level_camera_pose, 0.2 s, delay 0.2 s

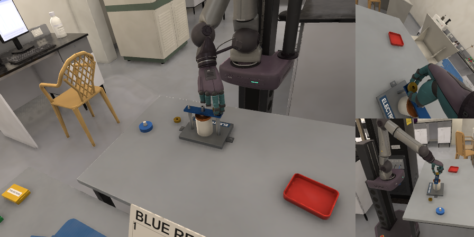R 63 445 628, 0 100 1, 4 1 -100, 22, tips 15 26 124, 24 63 126, 6 64 126, -9 40 60, -21 39 54. Base. Camera 578, -9 60 80, 99 15 0
R516611407500600501504501400022t500500500i500500500m500500500r500500500l500500500 B500500500

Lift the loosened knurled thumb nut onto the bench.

R516610407500600500528500404007t501512497i499493498m500492497r500501498l500500498
